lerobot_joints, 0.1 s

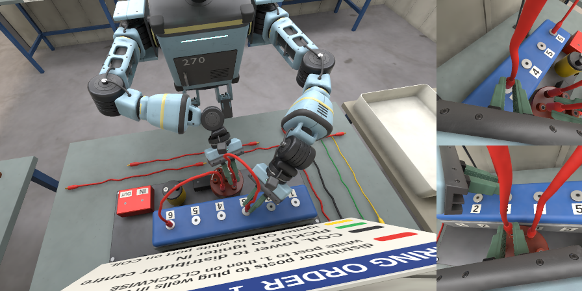R joints 113 15 -100 92 -133 63 77, 620 14 149, 68 18 -71, 25 -97 0, 14. L joints 109 18 -94 54 -65 45 -36, 713 44 155, 35 -61 -71, -87 -50 0, 14. Torso joints 450. Base. Camera 876 -50 765, -54 5 -84, 16 99 -4
{"right_j1.pos": 112.6, "right_j2.pos": 15.2, "right_j3.pos": -100.4, "right_j4.pos": 91.8, "right_j5.pos": -133.2, "right_j6.pos": 62.9, "right_j7.pos": 76.7, "right_grip.pos": 12, "left_j1.pos": 108.8, "left_j2.pos": 17.9, "left_j3.pos": -94.2, "left_j4.pos": 53.6, "left_j5.pos": -64.6, "left_j6.pos": 45.1, "left_j7.pos": -35.7, "left_grip.pos": 12, "t1.pos": 450.5, "forward.pos": 0.0, "left.pos": 0.0, "turn_left.pos": 0.0}

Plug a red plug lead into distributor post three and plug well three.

{"right_j1.pos": 112.3, "right_j2.pos": 15.1, "right_j3.pos": -100.5, "right_j4.pos": 91.7, "right_j5.pos": -133.5, "right_j6.pos": 62.7, "right_j7.pos": 76.8, "right_grip.pos": 0, "left_j1.pos": 108.5, "left_j2.pos": 17.8, "left_j3.pos": -94.3, "left_j4.pos": 53.5, "left_j5.pos": -64.7, "left_j6.pos": 44.8, "left_j7.pos": -35.9, "left_grip.pos": 0, "t1.pos": 450.5, "forward.pos": 0.0, "left.pos": 0.0, "turn_left.pos": 0.0}
